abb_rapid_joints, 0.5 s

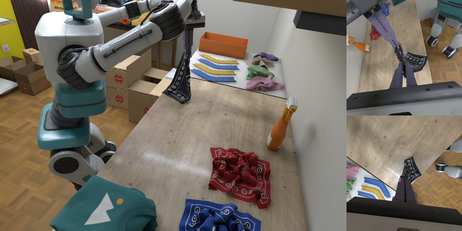R joints 121 13 -97 73 -65 88 -21, 516 -10 1113, 16 13 -98, -98 17 -14, 2. L joints 101 26 -76 57 121 -96 -91, 551 82 1105, -11 -57 -81, -78 56 -28, 10. Torso joints 328. Base. Camera 95 -926 1466, 31 75 -58, 94 -33 9
T_ROB_R: MoveAbsJ [121.3,12.7,-97.4,72.7,-65.1,87.9,-20.5], vmax, fine, tool0;
T_ROB_R: g_MoveTo 2.5;
T_ROB_L: MoveAbsJ [100.6,26.0,-76.1,57.0,121.1,-95.6,-90.6], vmax, fine, tool0;
T_ROB_L: g_MoveTo 10.1;
Set_torso [327.8];
Set_base [0.0,0.0,0.0];

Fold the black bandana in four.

T_ROB_R: MoveAbsJ [127.2,11.0,-98.2,75.4,-66.0,88.3,-4.4], vmax, fine, tool0;
T_ROB_R: g_MoveTo 1.3;
T_ROB_L: MoveAbsJ [106.8,24.3,-75.1,54.0,118.7,-101.5,-90.8], vmax, fine, tool0;
T_ROB_L: g_MoveTo 5.8;
